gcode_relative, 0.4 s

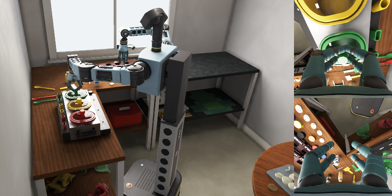R 417 -282 279, 0 0 -100, -21 98 0, 40, tips 19 -28 131, 19 28 131, -19 28 131, -19 -28 131. L 582 110 159, 0 -1 -100, 83 56 -1, 0, tips 19 8 124, 19 -1 119, -19 -20 130, -19 20 130. Base. Camera -447 1372 1013, 32 -81 -49, -92 -40 6

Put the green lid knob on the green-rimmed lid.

T1 G91 G1 X0.0 Y0.0 Z0.0 A0.0 B0.0 C0.0 S40.2
T2 G91 G1 X14.1 Y-1.3 Z-0.1 A0.0 B0.2 C-48.3 S19.7
T2 M100 (thumb) 0.0 23.8 11.6
T2 M100 (index) 0.0 -30.9 17.0
T2 M100 (middle) 0.0 -33.4 24.1
T2 M100 (ring) 0.0 33.4 23.6
